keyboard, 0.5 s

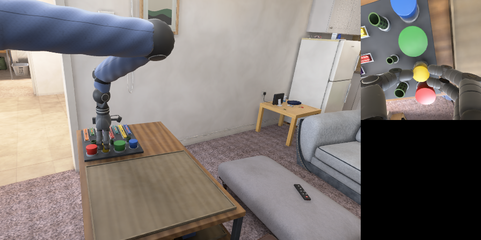R -348 559 1069, -1 100 7, 15 7 -99, 29, tips 0 -27 159, 15 24 160, -15 24 160. Base. Camera 616, 2 35 94, 100 -5 0

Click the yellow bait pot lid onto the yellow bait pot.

> f12 x15 thumb 0 5 -1 index 0 -5 -2 middle 0 -4 -1
